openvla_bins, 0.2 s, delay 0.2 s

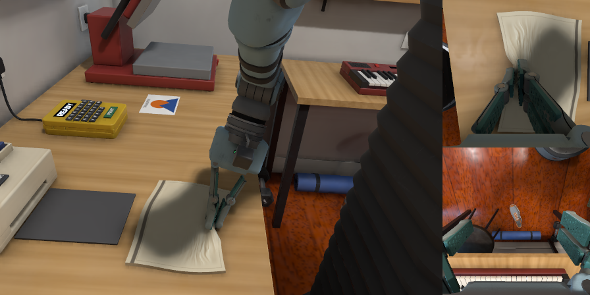R 814 -178 880, -7 84 54, -100 -7 -3, 120. L -10 116 531, -30 93 19, -95 -29 -10, 4. Camera 1206, 7 -84 -54

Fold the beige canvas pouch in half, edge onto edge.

128 128 128 128 128 128 255 120 116 121 130 128 124 0
